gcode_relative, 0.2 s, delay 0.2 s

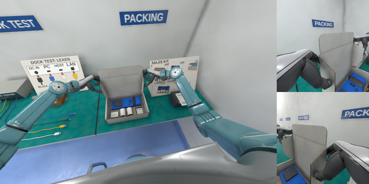R 560 -136 216, 0 67 -74, 92 30 27, 33, tips 14 13 124, 15 78 125, 6 44 74. L 564 132 216, -2 -67 -74, -91 33 -27, 33, tips 14 -13 124, 15 -78 125, 6 -44 74. Base. Head -12 50. Camera 114 -15 656, 63 -13 -77, -20 -98 0

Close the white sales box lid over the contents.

T1 G91 G1 X-16.2 Y0.3 Z-6.1 A-0.2 B-4.6 C0.0 S12.0
T1 M100 (thumb) 1.0 11.0 -2.0
T1 M100 (index) 1.0 -11.5 -2.2
T1 M100 (middle) 0.0 0.0 -2.0
T2 G91 G1 X-16.0 Y-0.3 Z-6.2 A-0.1 B-4.6 C0.4 S11.0
T2 M100 (thumb) 0.0 -9.5 -2.0
T2 M100 (index) 0.1 10.3 -2.1
T2 M100 (middle) 0.0 0.0 -2.0
